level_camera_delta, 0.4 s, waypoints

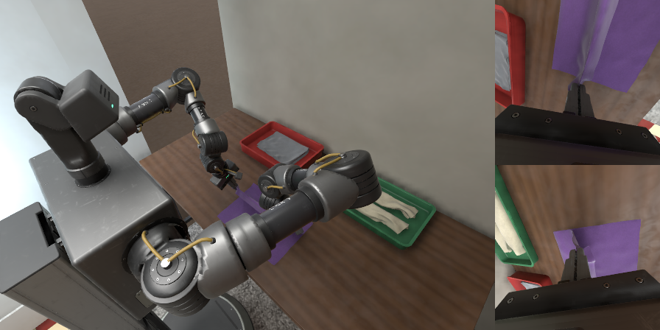R 78 814 540, 26 94 24, -66 35 -67, 2. L -132 812 744, 25 94 24, -65 35 -67, 2. Base. Camera 1755, -6 68 73, 100 9 0

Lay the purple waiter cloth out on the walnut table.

R463554463496500504498 L464555463496500504499 B500500500
